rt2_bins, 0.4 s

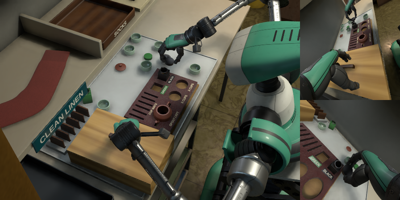R 506 -171 908, 15 1 -99, 98 16 15, 33, tips 15 20 124, 24 69 126, 7 68 125, -10 42 57, -22 42 51. L 467 298 958, -1 0 -100, -42 91 0, 81, tips 15 1 124, 23 -95 125, 6 -94 125, -10 -40 66, -21 -39 60. Base. Camera 202 840 1866, 24 -61 -76, -93 -36 0

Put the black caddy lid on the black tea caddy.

0 130 150 124 128 123 129 206 128 128 128 128 128 128 128 128 128 127 129 127 128 128 128 128 128 128 128 128 128 41 128 128 128 128 128 128 128 128 128 128 128 128 128 128 128 128 128 128
